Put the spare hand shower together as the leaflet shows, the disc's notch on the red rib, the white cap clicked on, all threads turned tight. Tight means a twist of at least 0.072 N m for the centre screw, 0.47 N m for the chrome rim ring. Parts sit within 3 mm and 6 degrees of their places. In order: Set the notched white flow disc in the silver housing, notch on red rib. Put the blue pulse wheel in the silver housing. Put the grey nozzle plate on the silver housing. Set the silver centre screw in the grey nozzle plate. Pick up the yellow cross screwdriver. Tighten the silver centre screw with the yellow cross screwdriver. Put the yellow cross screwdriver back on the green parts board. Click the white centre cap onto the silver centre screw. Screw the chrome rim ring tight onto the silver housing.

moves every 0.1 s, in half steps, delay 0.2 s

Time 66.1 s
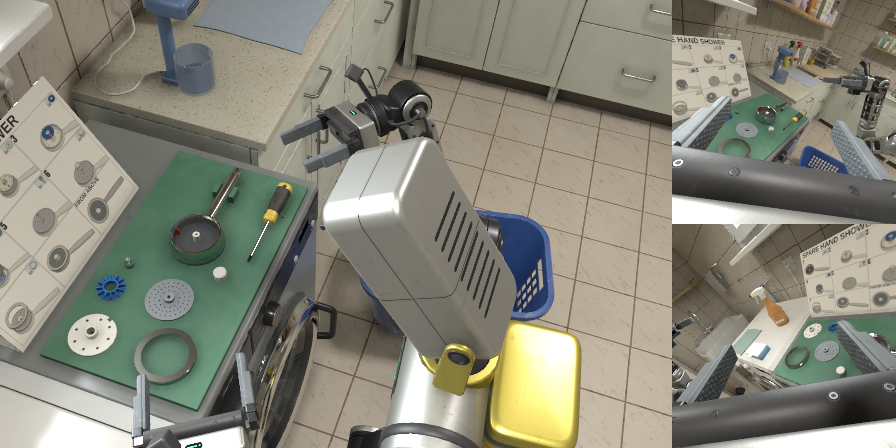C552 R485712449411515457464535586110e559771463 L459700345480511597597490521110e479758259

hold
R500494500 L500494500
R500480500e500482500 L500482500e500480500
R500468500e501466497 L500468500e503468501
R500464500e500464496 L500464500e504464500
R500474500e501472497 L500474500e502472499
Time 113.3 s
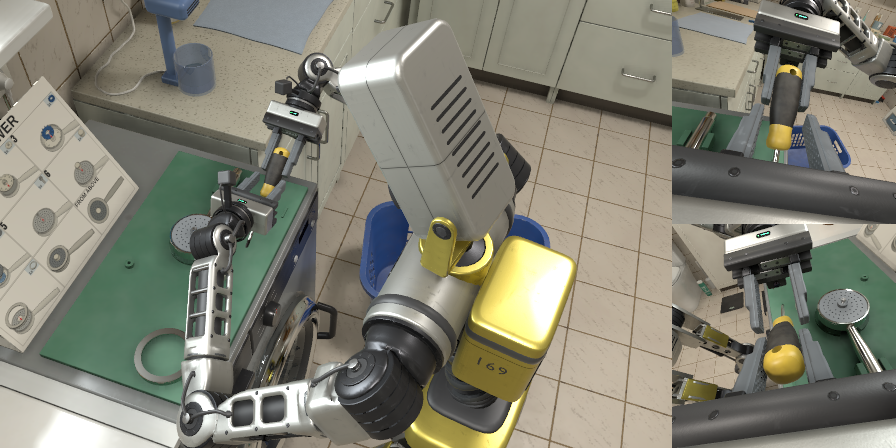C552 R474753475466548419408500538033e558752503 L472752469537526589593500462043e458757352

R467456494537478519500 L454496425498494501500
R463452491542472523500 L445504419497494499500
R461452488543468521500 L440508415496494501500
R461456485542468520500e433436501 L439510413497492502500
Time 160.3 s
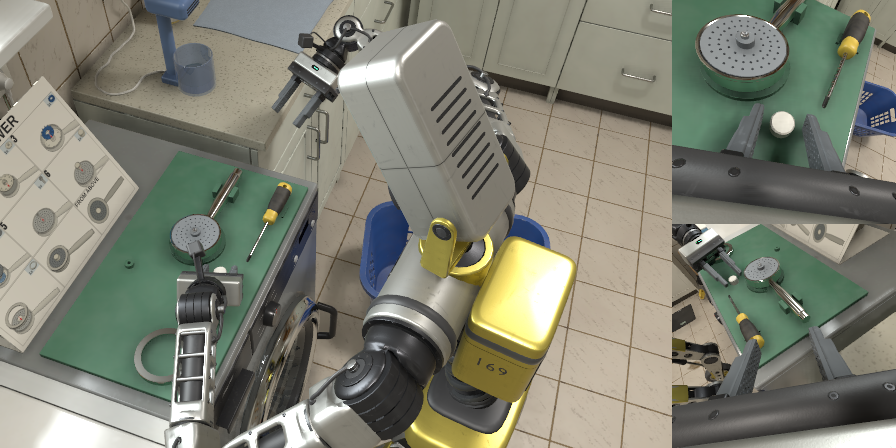C552 R477755516441554440429500570054e571734512 L449784440502560580600500497038e457752324

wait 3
L500484500
L498464501
L494444506
L488434518500498500500
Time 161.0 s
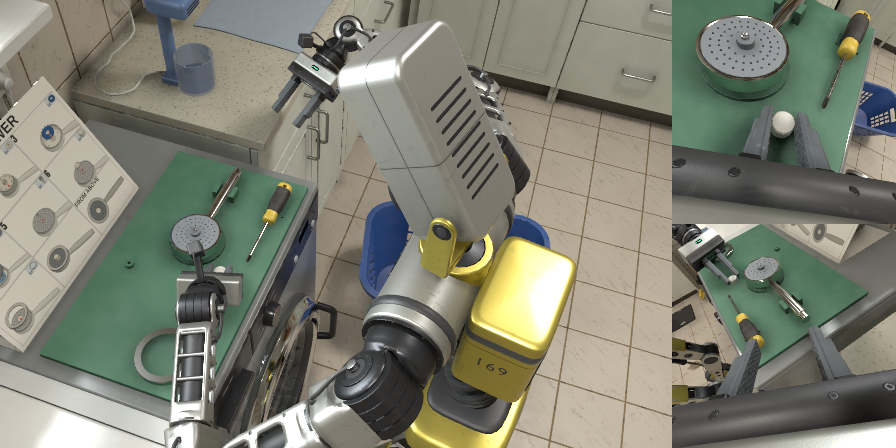C552 R477755516441554440429500570054e571734512 L449783440502560580600500497024e457752324

L471442543500492500500
L455460566500490500500e476484569
L453482570500490500500
L456502561500490500500
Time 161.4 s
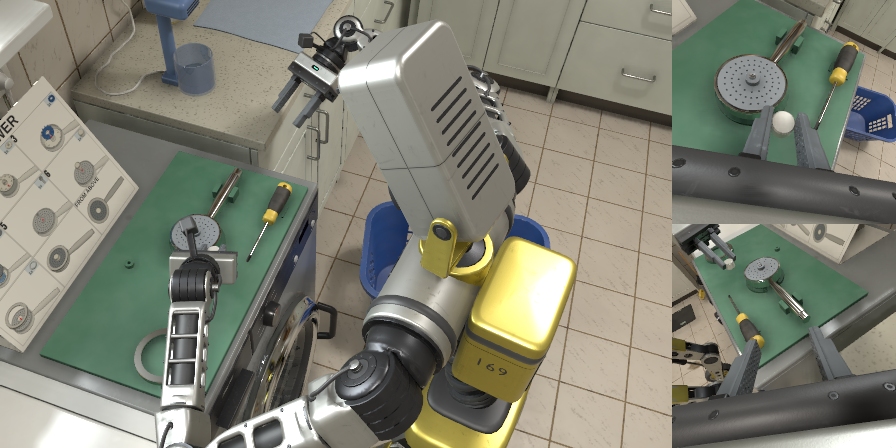C552 R477755516441554440429499570054e571734512 L446770444500560580600500500024e453748330

L468516546
L480520531
L488514515
hold
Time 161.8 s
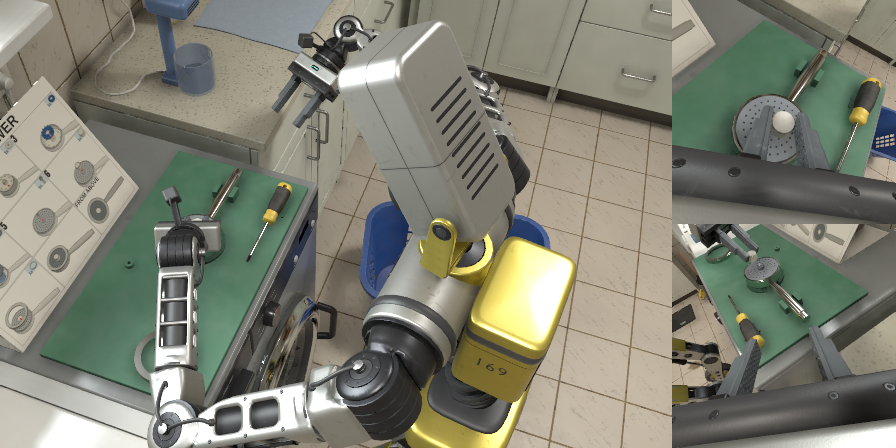C552 R477755516441554440429500570054e571734512 L437769458496560580600500505024e451747343

hold
hold
hold
L501504497
L499506496
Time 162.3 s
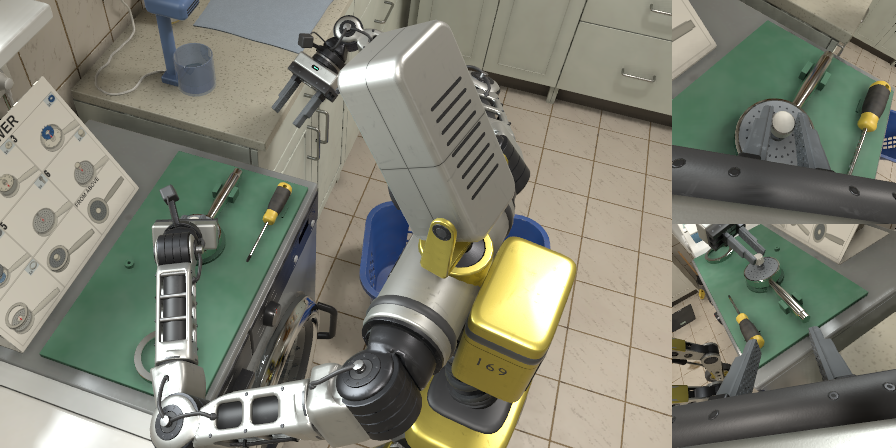C552 R477755516441554440429500570054e571734512 L435771460496560580600500506024e451747345

L499508496
L499510498
L500512500
L500512500
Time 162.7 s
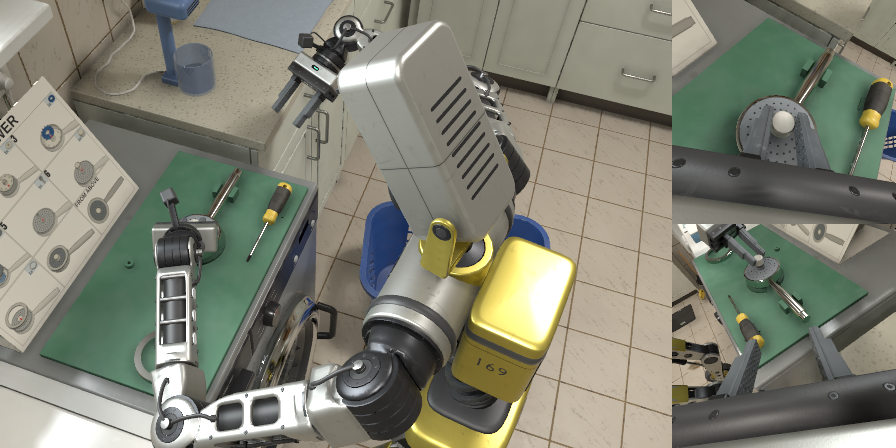C552 R477755516441554440429500570054e571734512 L435772459496560580600500506024e451748345

L500510500
L500510500
L500512500
L500512500
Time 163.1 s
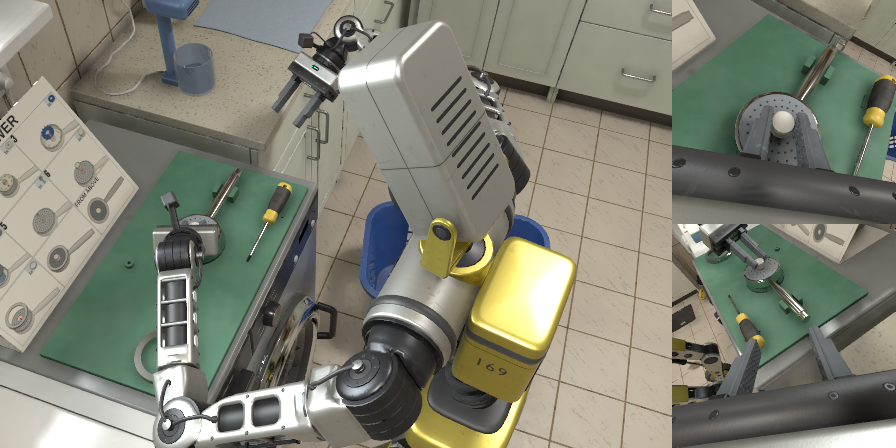C552 R477755516441554440429500570054e571734512 L435775459496560580600500506024e452749345

L500512500
L500516500
hold
hold
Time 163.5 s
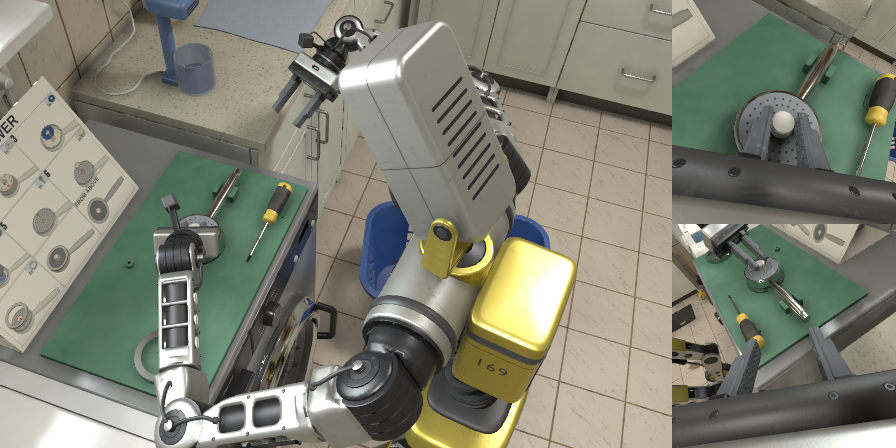C552 R477755516441554440429499570054e571734512 L435775459495559580600500506024e452749345

L500516500497500499500
hold
L500514500
L502508499
R498500501 L502502499497500499513
hold
L500498500
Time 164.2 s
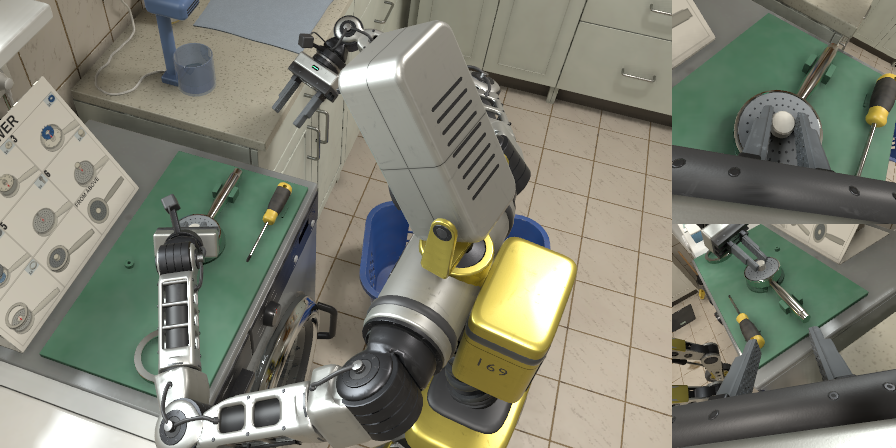C552 R477755516441554440429500570054e571734512 L435776459495559580600500506024e452749344

hold
hold
hold
L500482500
L498466497498498497500
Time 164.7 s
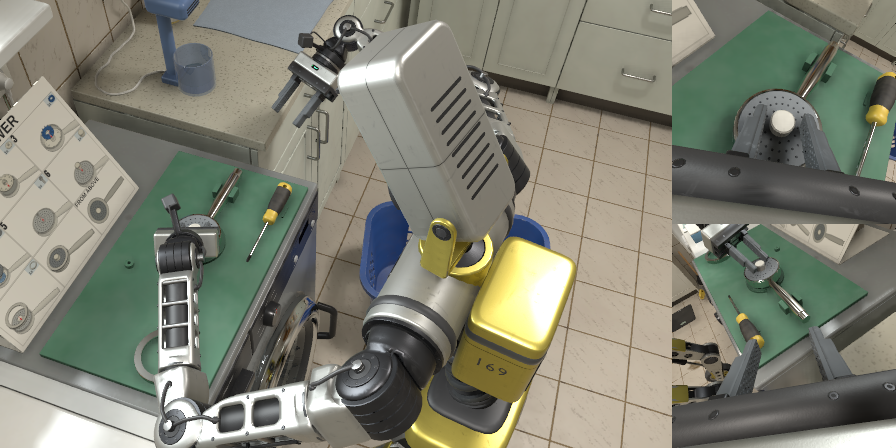C552 R477755516441554440429500570054e571734512 L435776459495560580600500506037e452749344

L495468479494482480500
L495478460488464460540
L495490443480450446540
L495498436478442438540
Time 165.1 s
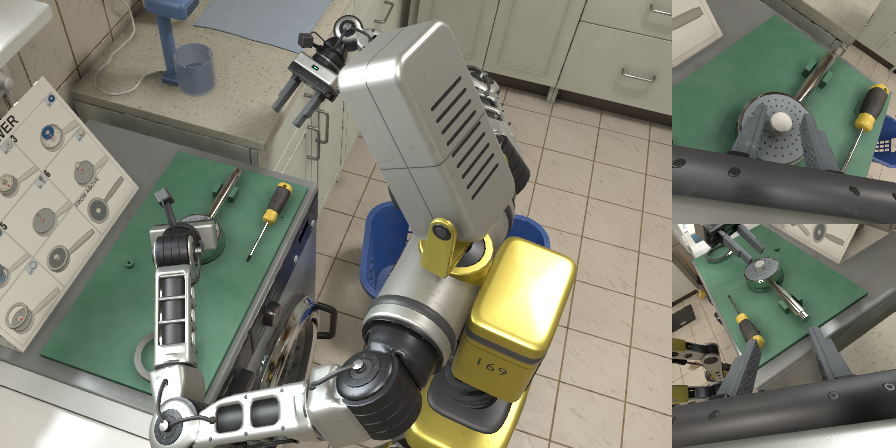C552 R477755516441554440429500570054e571734512 L435770456495563577598490515037e451747344

L493504432476434436539
L494506430476430439500
L494506430475428445500
L494506430474426447500
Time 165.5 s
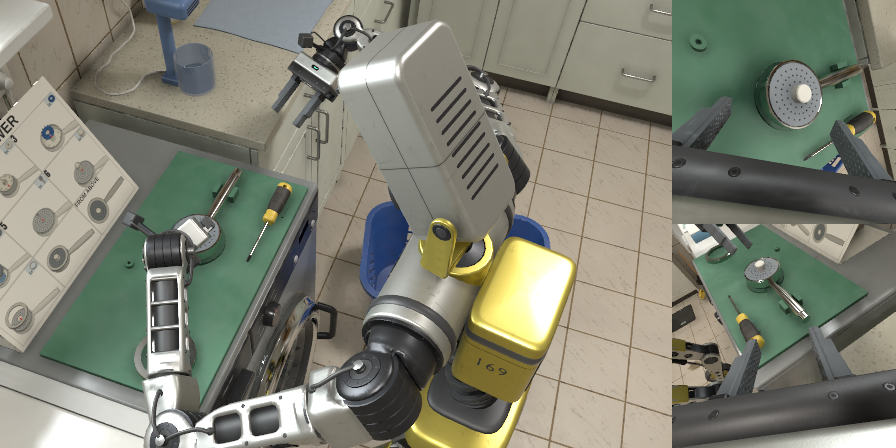C552 R477755516441554440429500570054e571734512 L434770442495578563568457559110e450746339

L494508430475422452500
L494508430475418456500
L494510430476416461500
L494510430474416465500
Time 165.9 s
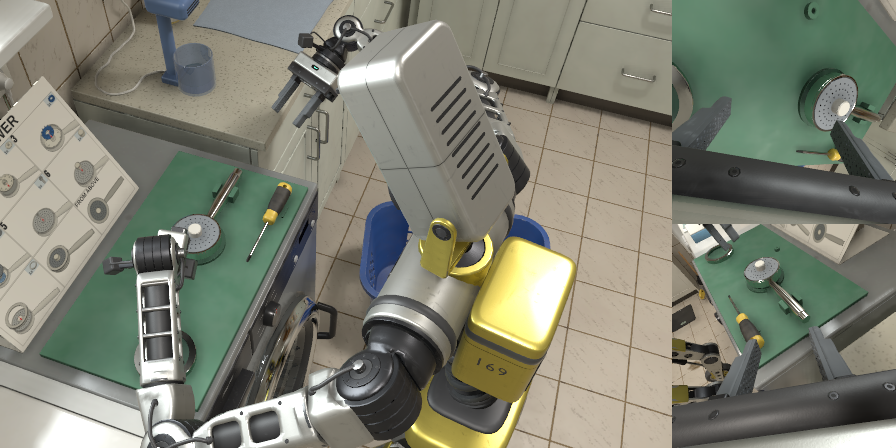C552 R477755516441554440429500570054e571734512 L432771428496588547514454588110e450744335

L495512428473414470500
L494512430473412475500
L494514430475412481500e499490481
L495516431473414485500e496480476
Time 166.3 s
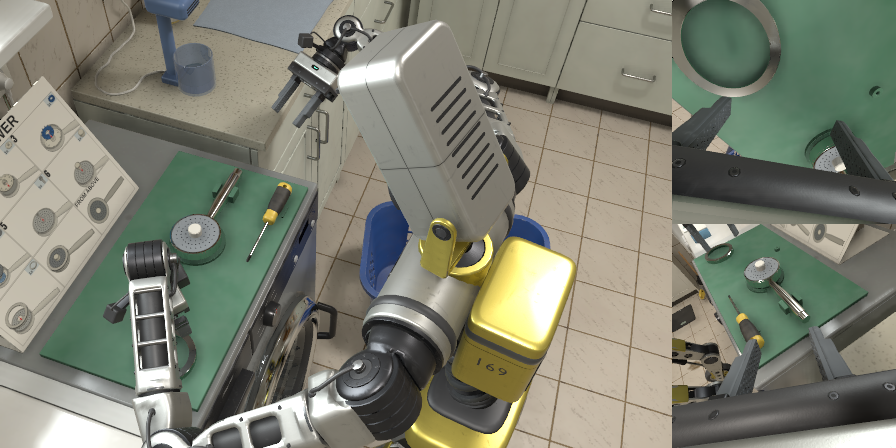C552 R477755516441554440429500570054e571734512 L431773410497597523440480577110e450744332

L496522437476422490500e498486479
L495528450481436493500
L497534471488462496500
L499532488493486497500
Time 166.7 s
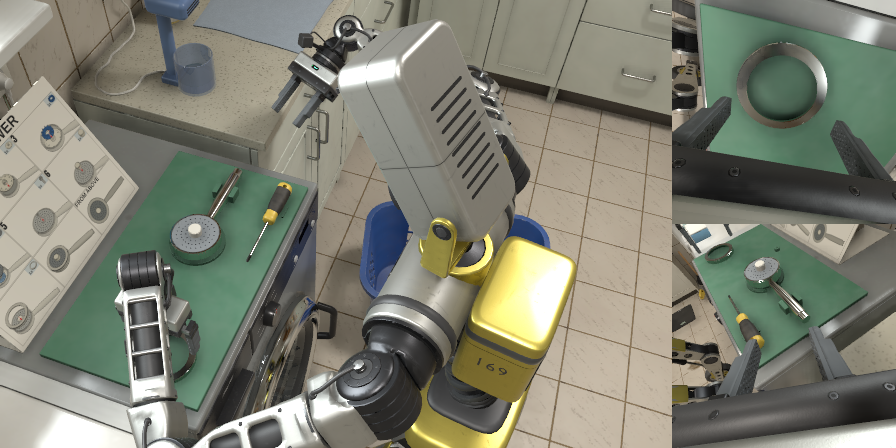C552 R477755516441554440429500570054e571734512 L430777396499600504404497529110e450741327

L502520499
hold
L500500500
L500500500
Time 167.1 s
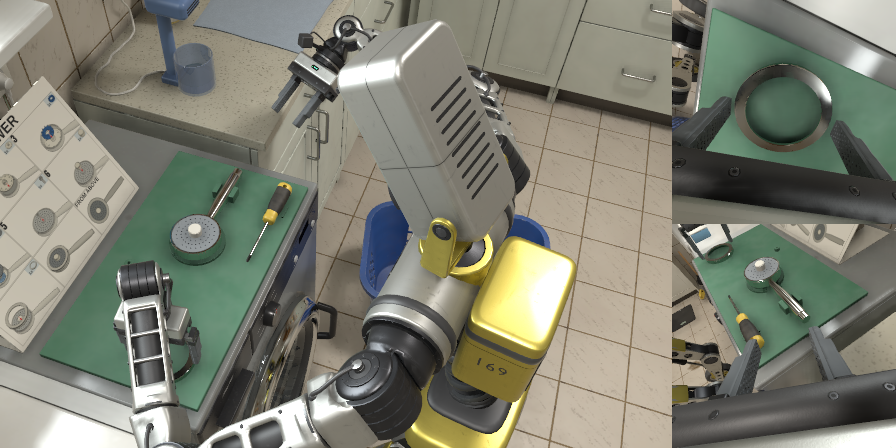C552 R477755516441554440429500570054e571734512 L429783393500600500402500518110e451743326

hold
L499506503501500502500
L499510503
L501512502502500499500
L500512500
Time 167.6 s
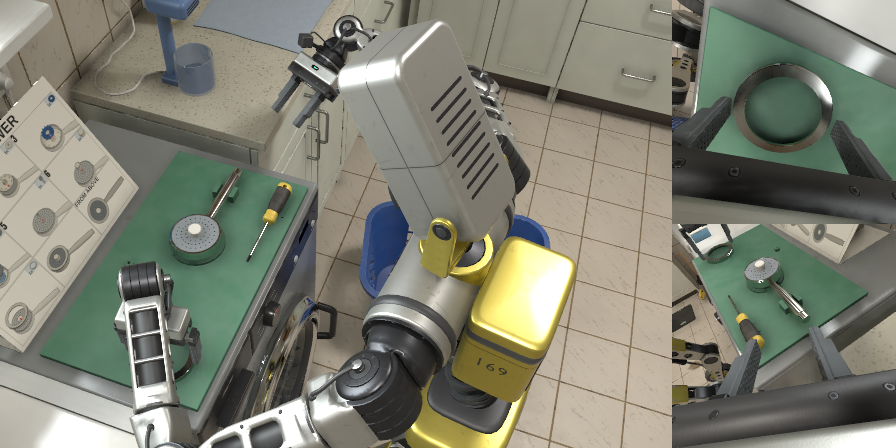C552 R477755516441554440429500570054e571734512 L429784394499600500402499518110e451743326

L500512500
L500510500
L500506500
hold
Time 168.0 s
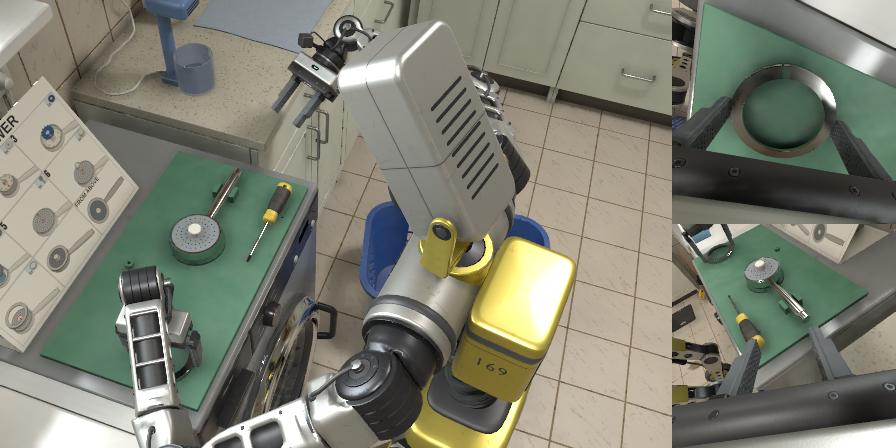C552 R477755516441554440429500570054e571734512 L429786394500600501402500518110e451744326

hold
L500500500500500500486
hold
hold
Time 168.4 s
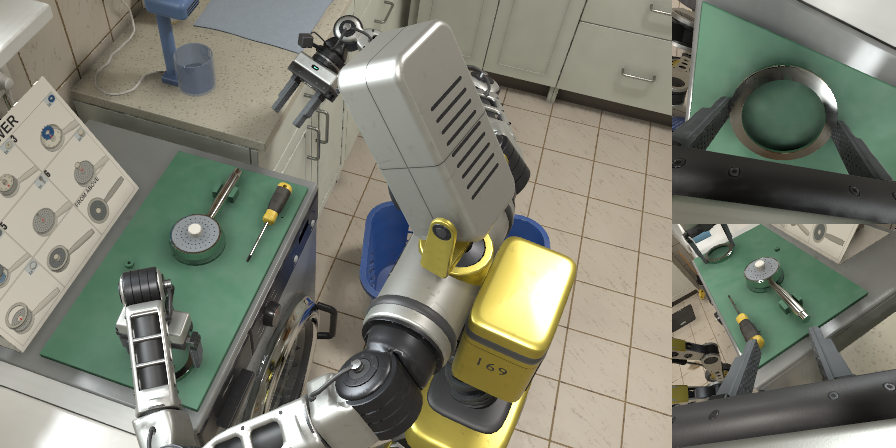C552 R477755516441554440429500570054e571734512 L429787394500600501402500518109e452744326

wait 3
L500480500
L501460504
L501446523500498500500
L504442548e476470547
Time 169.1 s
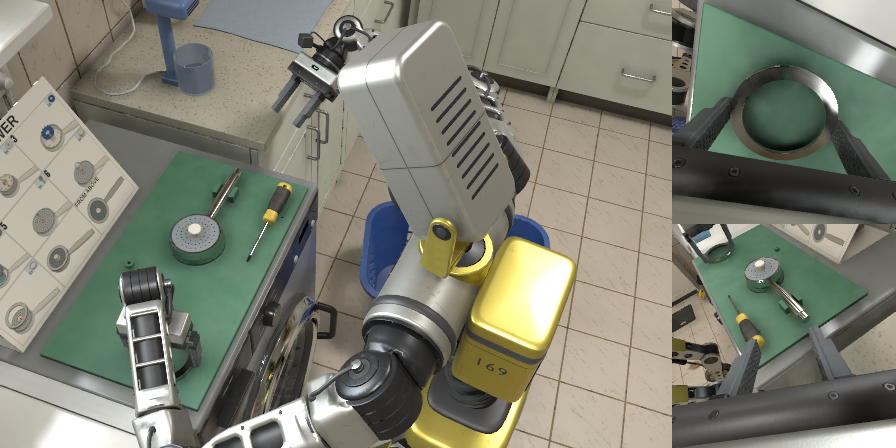C552 R477755516441554440429500570054e571734512 L429785394500600501402500518106e451744326

L507454575500496500500e475466570
L509470595500494500500e484476590
L511482606500494500500
L509486607501494502500
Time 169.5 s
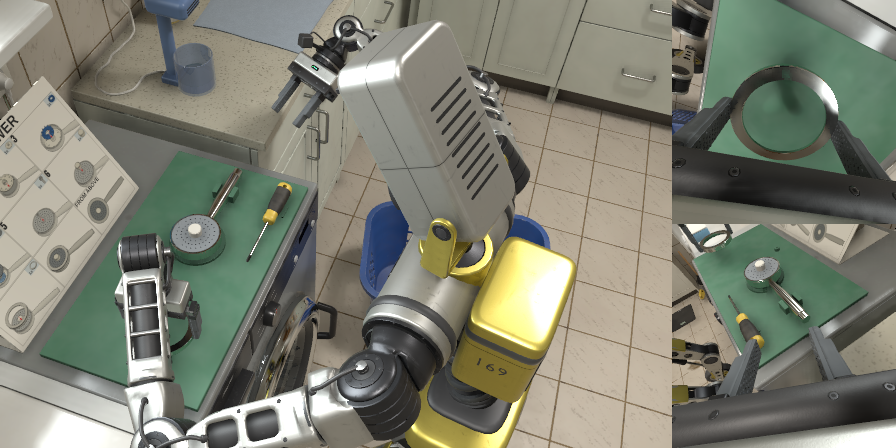C552 R477755516441554440429500570054e571734512 L430774404500600501401500516106e447738336

L509490607501494502500
L509492607
L509496607501496502500
L510500604503494501500
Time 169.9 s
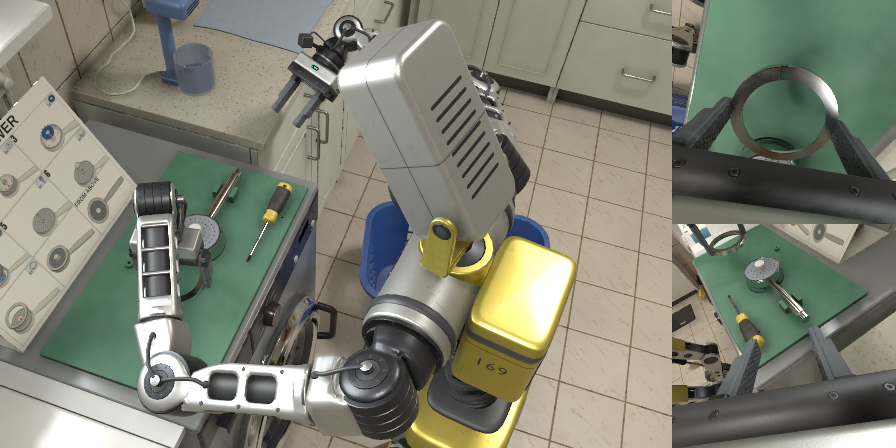C552 R477755516441554440429500570054e571734512 L433770427500600500401500512106e447734359

L509510595503494501500
L506520580
L504530555501498502500
L501532531
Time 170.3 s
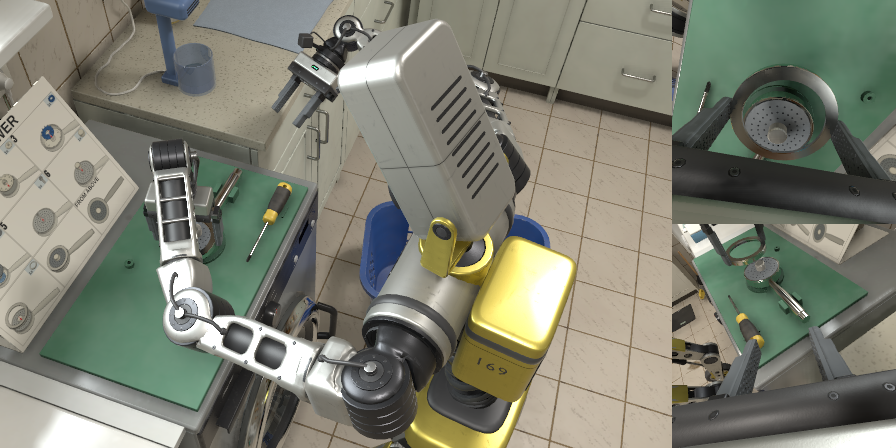C552 R477755516441554440429500570054e571734512 L435771449501600501400501508106e454728381

L499522513
hold
hold
hold
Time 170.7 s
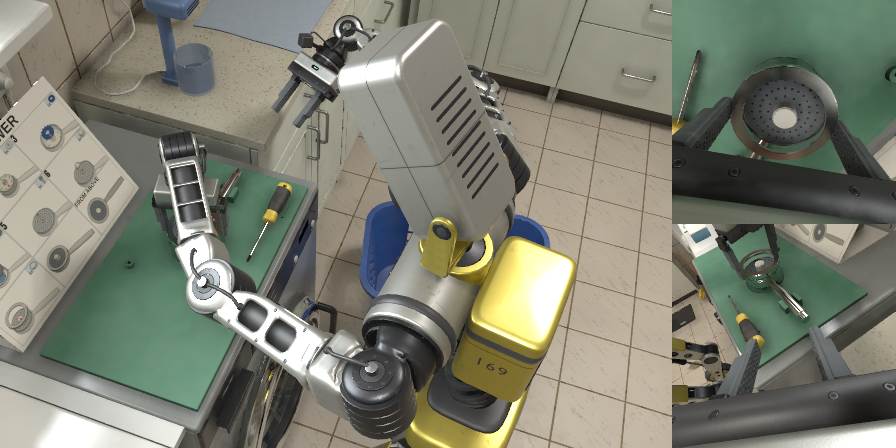C552 R477755516441554440429500570054e571734512 L435776458500600501400500507106e460727390

hold
L499504498
L498510497
L499512498
L500510500
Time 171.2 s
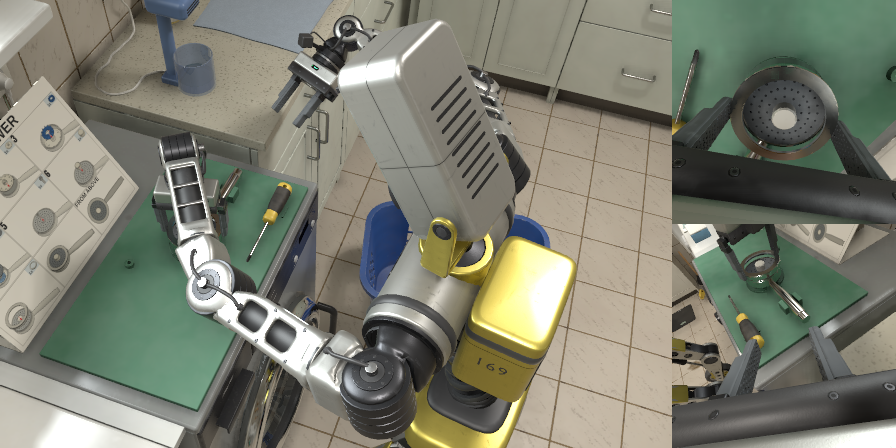C552 R477755516441554440429500570054e571734512 L435777458500600501400500507106e460727389

L500510500
L500510500
hold
hold
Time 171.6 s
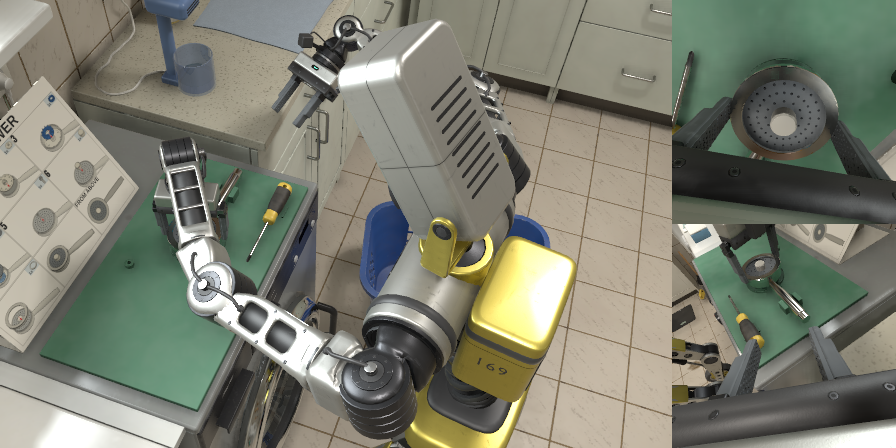C552 R477755516441554440429500570054e571734512 L435779457500600501400500507106e460728389

L499506498499548498500
L499506498497596499500
L499506498498614501500
L497506499500616500500
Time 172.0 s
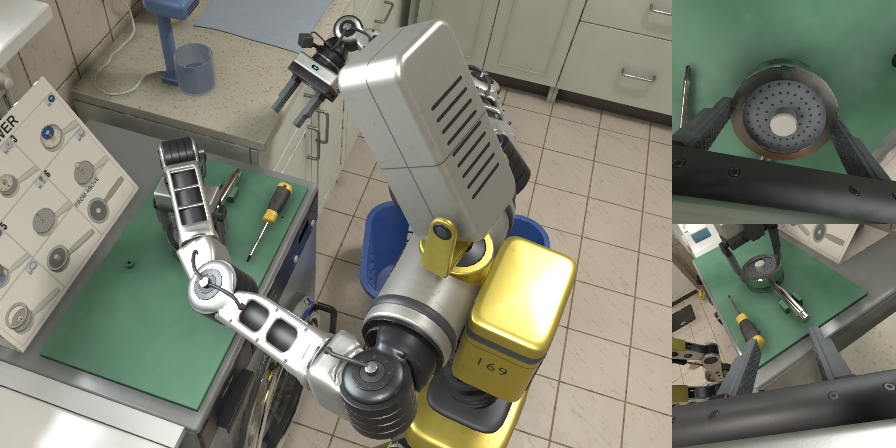C552 R477755516441554440429499570054e571734512 L435779457500600500405500531106e461728390

L497506499500616500500
L497506499500616500500
L497506499500616500500
L497506499500616500500
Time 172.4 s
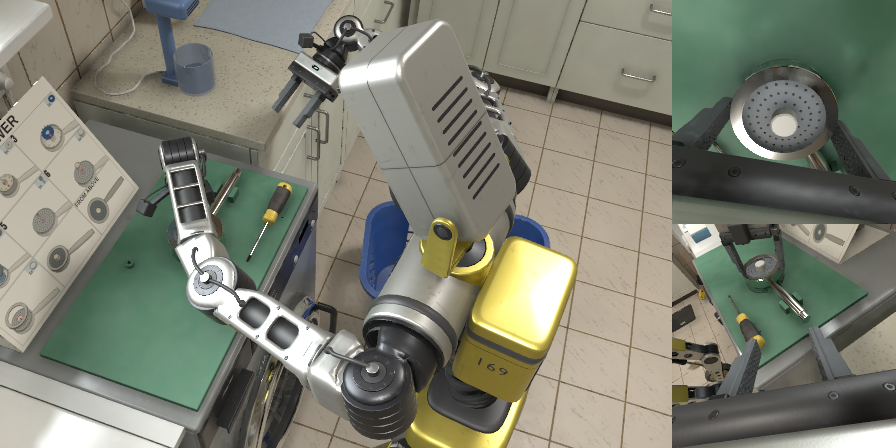C552 R477755516441554440429499570054e571734512 L435779457500600500462500593106e460726390

L498504501500616500500
L498504501500616500500
L498504501500616500500
L498504501500616500500
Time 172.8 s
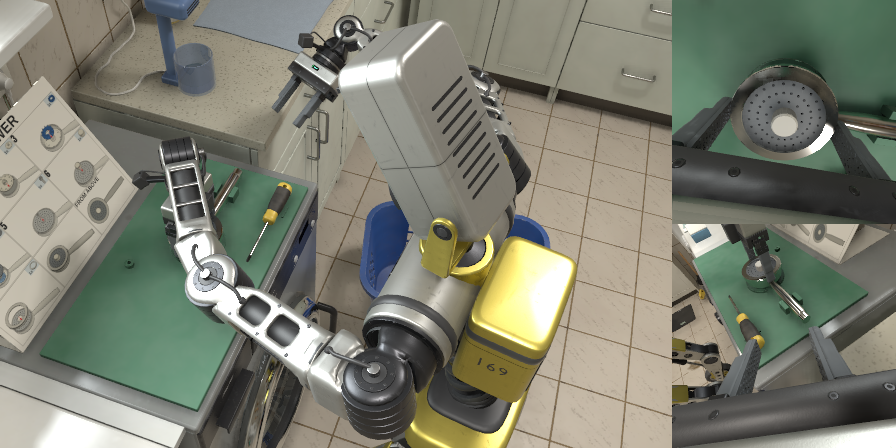C552 R477755516441554440429499570054e571734512 L435779457500600500547500588106e460724390

L498504501500616500500
L498504501500616500500
L498504501502618499500
L498504501502618499500e500506500
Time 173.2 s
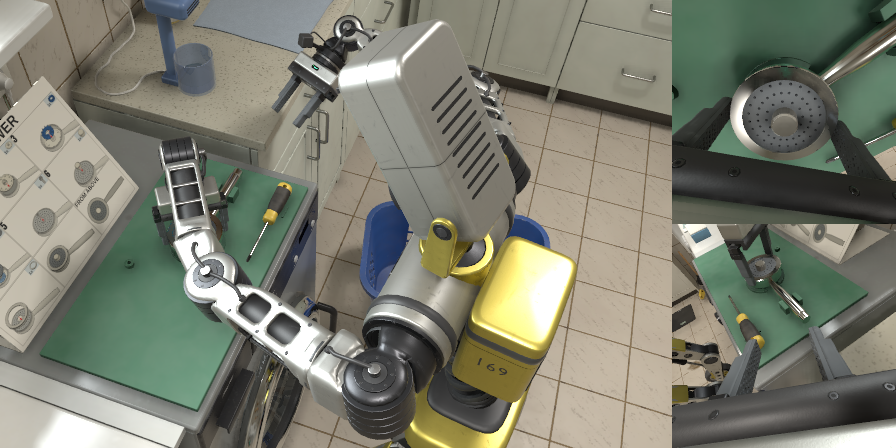C552 R477755516441554440429499570054e571734512 L435779457500600500598500521106e460723390

L498504501500616500500
L498504501502616499500
L500504500502616499500
L500504500500616500500
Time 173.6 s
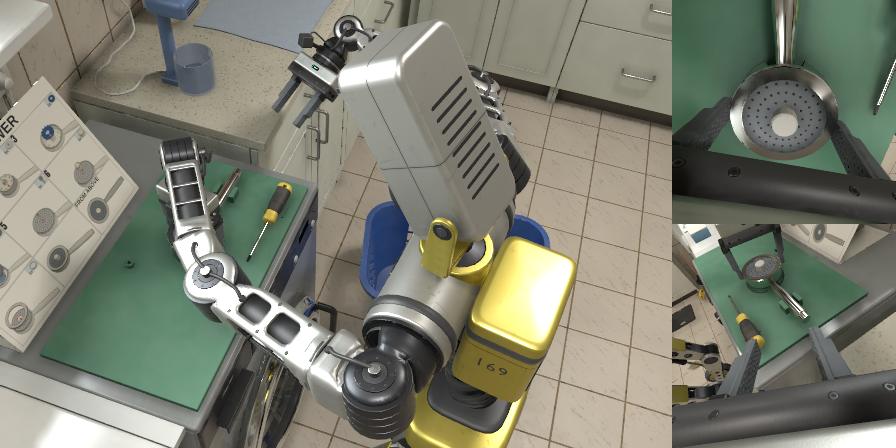C552 R477755516441554440429499570054e571734512 L435780457500600500579500439106e459723390

L500504500500616500500
L500504500500616500500
L500504500499616498500
L500504500499616498500
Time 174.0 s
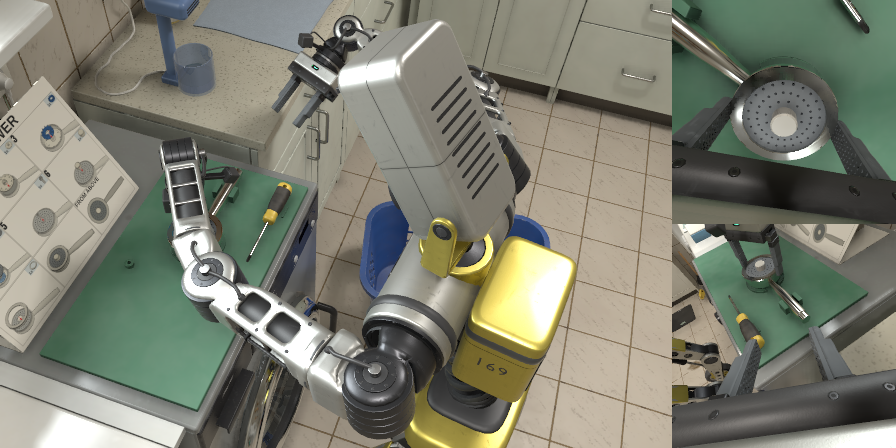C552 R477755516441554440429499570054e571734512 L435780457500600500504500400106e459722389

L500504500500616500500
L500504500500608500510
L500504500499568498500
L500504500500518500500
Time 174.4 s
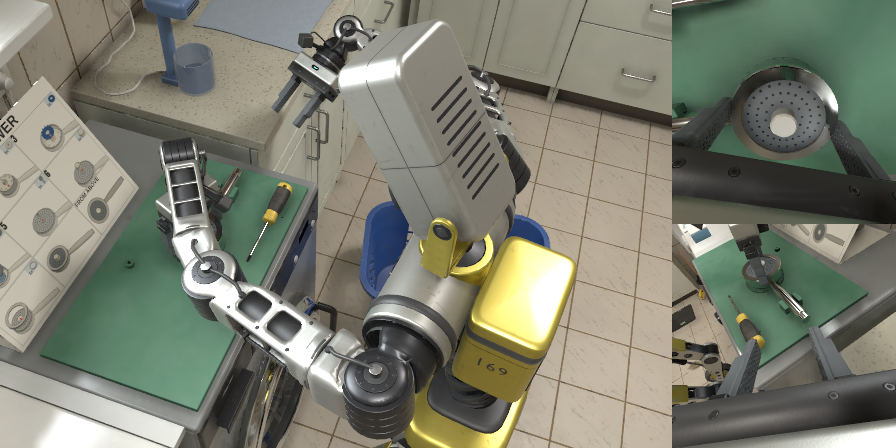C552 R477755516441554440429499570054e571734512 L435780457500600500434500425106e459721389

L500502500500456500500
L499500498500406500500
L500500500500386500500
L500500500500382500500
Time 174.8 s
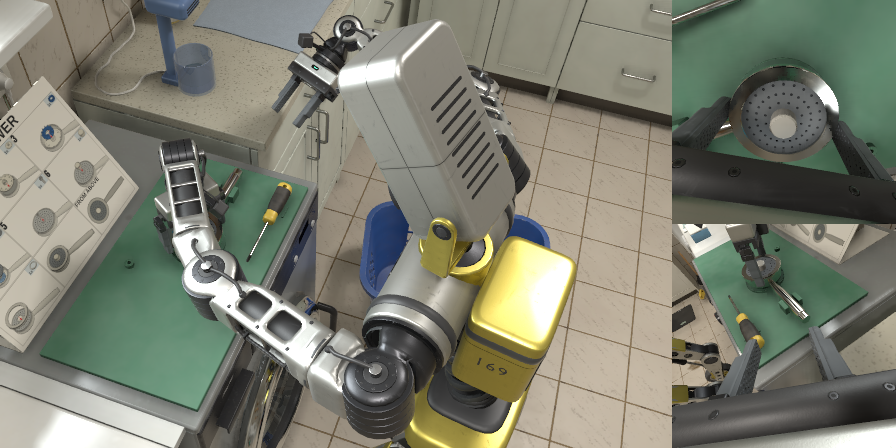C552 R477755516441554440429500570054e571734512 L435780457500600500430500429110e459722389

L500500500500382500500
L500500500500382500500e502510499
L500500500500382500500
L500500500500382500500
